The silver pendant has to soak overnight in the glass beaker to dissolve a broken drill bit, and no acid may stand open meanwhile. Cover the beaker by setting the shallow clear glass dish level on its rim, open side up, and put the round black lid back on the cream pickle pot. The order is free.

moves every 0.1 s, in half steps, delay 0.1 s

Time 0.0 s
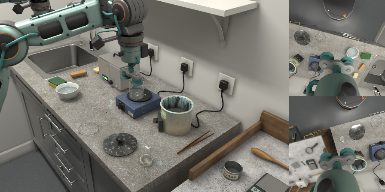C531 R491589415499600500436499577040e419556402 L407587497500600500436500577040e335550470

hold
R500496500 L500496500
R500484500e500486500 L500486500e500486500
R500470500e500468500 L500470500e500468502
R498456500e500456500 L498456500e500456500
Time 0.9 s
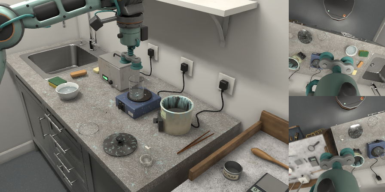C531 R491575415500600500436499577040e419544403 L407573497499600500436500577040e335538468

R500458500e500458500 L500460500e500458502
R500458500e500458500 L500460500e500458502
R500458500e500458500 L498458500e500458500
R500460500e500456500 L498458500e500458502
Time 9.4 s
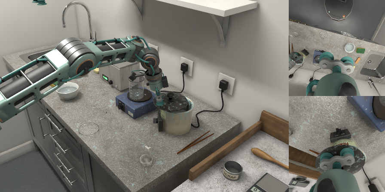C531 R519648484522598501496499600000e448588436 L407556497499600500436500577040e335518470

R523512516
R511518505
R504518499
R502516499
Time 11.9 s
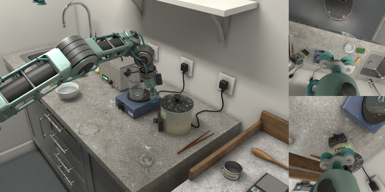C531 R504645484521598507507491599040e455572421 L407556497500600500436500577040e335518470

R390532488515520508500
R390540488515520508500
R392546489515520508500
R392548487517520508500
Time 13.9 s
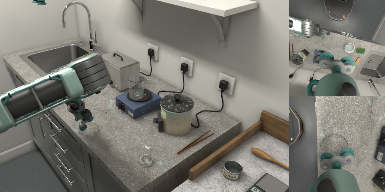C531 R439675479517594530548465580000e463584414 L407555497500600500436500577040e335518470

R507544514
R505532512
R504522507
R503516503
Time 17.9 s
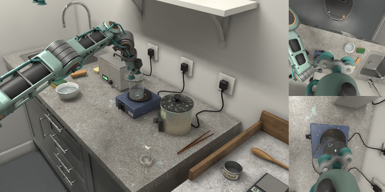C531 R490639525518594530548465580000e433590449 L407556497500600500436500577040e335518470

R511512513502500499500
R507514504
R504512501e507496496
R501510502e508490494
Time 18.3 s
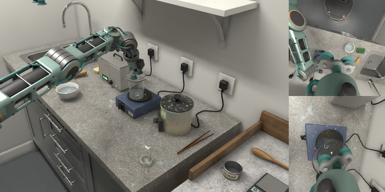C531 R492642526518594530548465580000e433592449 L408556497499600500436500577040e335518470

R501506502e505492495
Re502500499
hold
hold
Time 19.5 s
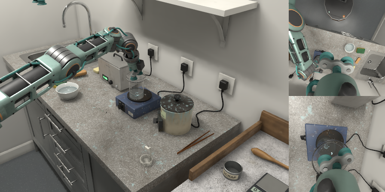C531 R492641526518594530548465581040e435588448 L407556497500600500436500577040e335518470

R490458483e513430472
R483456469e520420460
R476462453e530414443
R464468434
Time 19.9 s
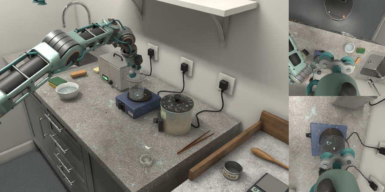C531 R488633520518593530548465580040e439572439 L407556497500600500436500577040e335518470

R456472419
R452476417
R454480419
R465486440
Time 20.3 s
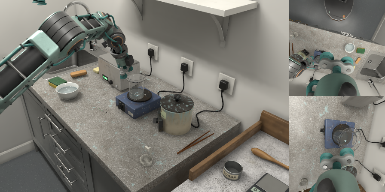C531 R479627503519593531547464580040e447556419 L408555497499600500436500577040e335518470

R478492462
R490498481
hold
hold
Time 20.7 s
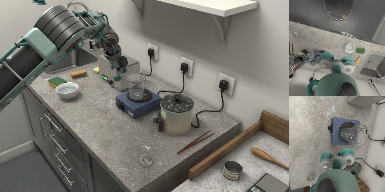C531 R476626498518593531548464580040e449553413 L407556497499600500436500577040e335518470

hold
hold
hold
hold
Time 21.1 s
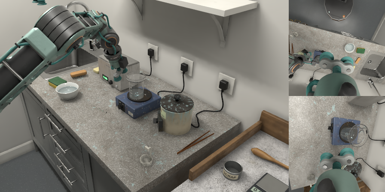C531 R476626498518594530548465581040e449553413 L407556497500600500436500577040e335518470

hold
hold
hold
hold
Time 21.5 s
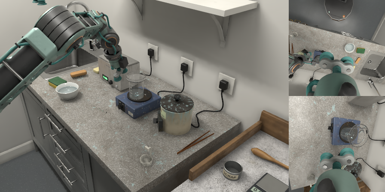C531 R476626498518594530548465581040e449553413 L407556497499600500436500577040e335518470

done
